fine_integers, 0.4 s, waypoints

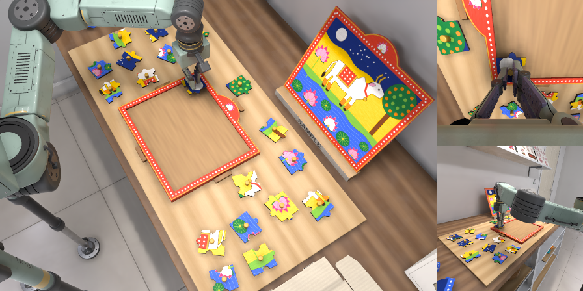R 690 128 880, 0 0 -100, -100 1 0, 9. Base. Camera 406 -505 1764, 24 41 -88, 87 -50 0
69009,12799,87983,22053,-22364,29,863,0,0,0

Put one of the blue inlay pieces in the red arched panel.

68931,12819,86887,22013,-22403,27,11,-25,1,-1
